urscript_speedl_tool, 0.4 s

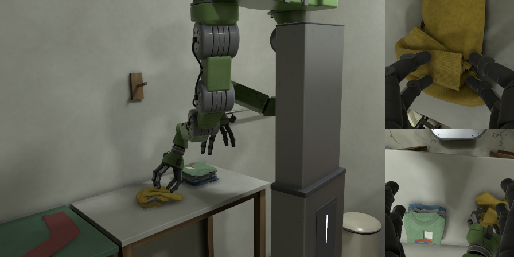R 90 362 1406, 0 100 0, -70 0 -72, 126, tips 18 -74 147, 18 74 147, -18 74 147, -18 -74 147. L -144 532 1438, -40 88 -25, 76 47 45, 47, tips 18 31 146, 18 -32 147, -18 -32 147, -18 31 147. Base. Camera 579, -1 20 98, 100 4 0

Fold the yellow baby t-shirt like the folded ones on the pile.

speedl(in_tool([0.000, 0.000, 0.000, 0.00, 0.00, 0.00]), a=5) # right
rq_move(0) # right
set_thumb([0.000, 0.000, 0.000]) # right
set_index([0.000, 0.000, 0.000]) # right
set_middle([0.000, 0.000, 0.000]) # right
set_ring([0.000, 0.000, 0.000]) # right
speedl(in_tool([0.001, -0.025, 0.016, 0.00, 0.00, 0.00]), a=5) # left
rq_move(160) # left
set_thumb([0.000, 0.000, 0.000]) # left
set_index([0.000, 0.000, 0.000]) # left
set_middle([0.000, 0.000, 0.000]) # left
set_ring([0.000, 0.000, 0.000]) # left
set_base([0.000, 0.000, 0.000])
